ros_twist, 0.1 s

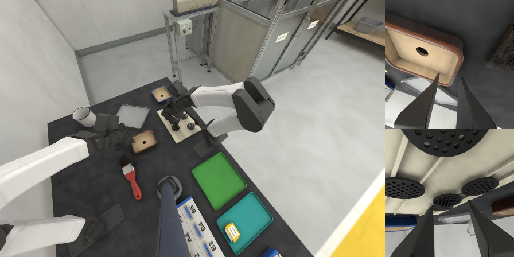R 287 -213 32, 49 42 -77, -66 75 -1, 56. L 291 37 37, 47 -26 -84, 18 96 -20, 32. Camera -107 -42 629, 40 -32 -86, -62 -79 0

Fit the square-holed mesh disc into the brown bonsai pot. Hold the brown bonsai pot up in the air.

right_twist: {linear: {x: 0.004, y: 0.001, z: -0.021}, angular: {x: 0.00, y: 0.00, z: 0.00}}
right_gripper: {position: 0.056}
left_twist: {linear: {x: 0.005, y: -0.005, z: -0.023}, angular: {x: 0.00, y: 0.00, z: 0.00}}
left_gripper: {position: 0.033}
